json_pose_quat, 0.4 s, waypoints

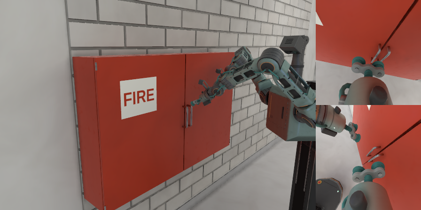R 481 -195 1198, 69 8 -72, 57 -67 47, 40. L 594 -96 1151, 58 -59 -57, -71 -70 0, 40. Camera 839 1367 1483, -1 -97 -23, -100 1 -1
{"right": {"position": [0.481, -0.195, 1.198], "rotation": [0.116, 0.841, 0.390, 0.358], "gripper": 0.040}, "left": {"position": [0.594, -0.096, 1.151], "rotation": [0.181, 0.817, -0.340, 0.429], "gripper": 0.040}}

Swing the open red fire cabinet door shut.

{"done": true}
